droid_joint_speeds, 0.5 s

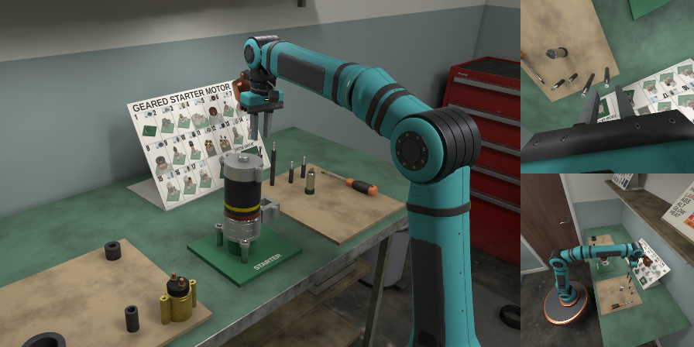R joints 21 10 79 0 91 0, 718 -250 185, 0 0 -100, 35 94 0, 29. Base. Camera 8 739 654, 52 -73 -44, -80 -59 4

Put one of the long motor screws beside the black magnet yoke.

[0.00, -0.01, 0.11, 0.00, -0.11, 0.00, 0.79, 0.000, 0.000, 0.000]
